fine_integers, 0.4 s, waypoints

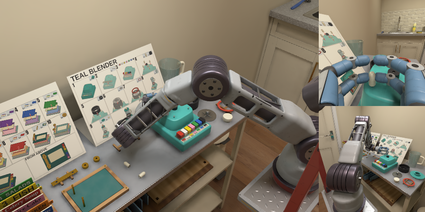R 855 177 141, 27 -96 -1, -96 -27 0, 5, tips 19 -11 131, 18 11 131, -18 12 131, -18 -12 131. Base. Camera 139 881 924, 56 -54 -63, -68 -73 2
85472,17716,14091,14198,-10724,14038,543,1866,-1058,13084,1842,1086,13070,-1842,1204,13120,-1842,-1205,13119,0,0,0

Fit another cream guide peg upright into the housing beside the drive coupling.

85465,17735,13367,14075,-10695,14010,533,1864,-1055,13083,1842,1101,13081,-1842,-94,12480,-1842,147,12363,37,-2,0
